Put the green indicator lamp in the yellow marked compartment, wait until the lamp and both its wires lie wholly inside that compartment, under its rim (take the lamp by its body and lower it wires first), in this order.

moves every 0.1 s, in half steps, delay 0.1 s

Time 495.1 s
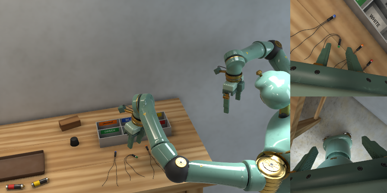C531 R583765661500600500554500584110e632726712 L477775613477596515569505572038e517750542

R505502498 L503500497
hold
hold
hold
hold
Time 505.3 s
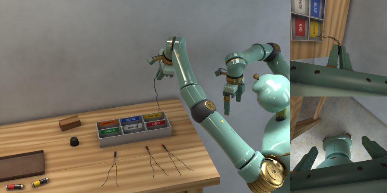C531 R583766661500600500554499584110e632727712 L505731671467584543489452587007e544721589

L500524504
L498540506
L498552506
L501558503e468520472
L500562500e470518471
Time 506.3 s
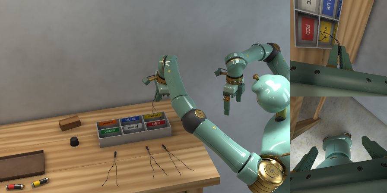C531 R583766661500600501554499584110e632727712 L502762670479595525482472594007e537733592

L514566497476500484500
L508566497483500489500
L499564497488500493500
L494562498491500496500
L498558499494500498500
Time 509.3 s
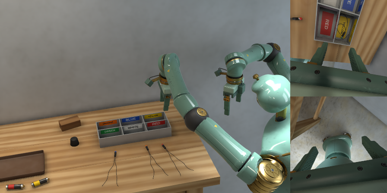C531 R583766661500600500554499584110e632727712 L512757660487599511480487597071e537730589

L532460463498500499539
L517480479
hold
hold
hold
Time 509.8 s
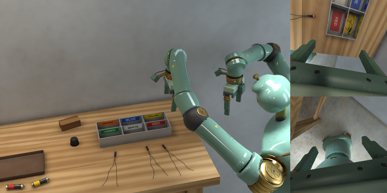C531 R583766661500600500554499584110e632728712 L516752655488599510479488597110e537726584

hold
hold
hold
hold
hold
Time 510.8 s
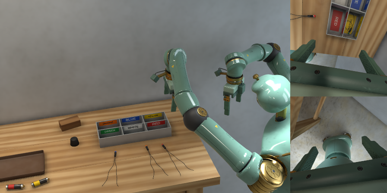C531 R583766661500600500554499584110e632727712 L516752655488599510479488597110e537726584

hold
hold
hold
hold
hold
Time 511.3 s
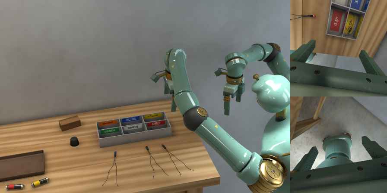C531 R583766661500600500554499584110e632727712 L516752655488599510479488597110e537726584

hold
hold
hold
hold
hold
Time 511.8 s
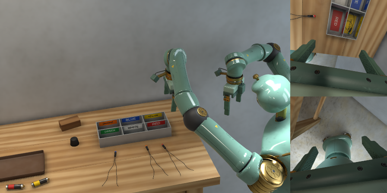C531 R583766661500600500554499584110e632727712 L516752655488599510479488597110e537726584

hold
hold
hold
hold
hold
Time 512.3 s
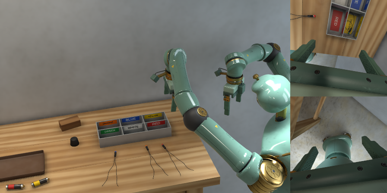C531 R583766661500600500554499584110e632727712 L516752655488599510479488597110e537726584

done
